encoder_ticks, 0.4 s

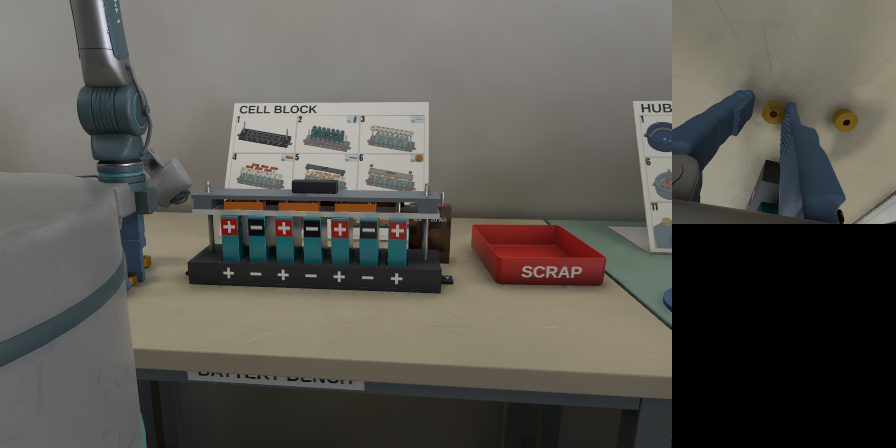R joints 7 49 122 1 9 93, 460 -48 813, 0 0 -100, 98 -18 0, 37. Torso joints 264. Base. Camera -311 -275 1079, 96 -11 -25, -12 -99 -1
2122,2605,3434,2061,2153,3102,37,264,0,0,2048

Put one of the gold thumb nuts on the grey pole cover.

2122,2605,3434,2061,2154,3102,0,264,0,0,2048
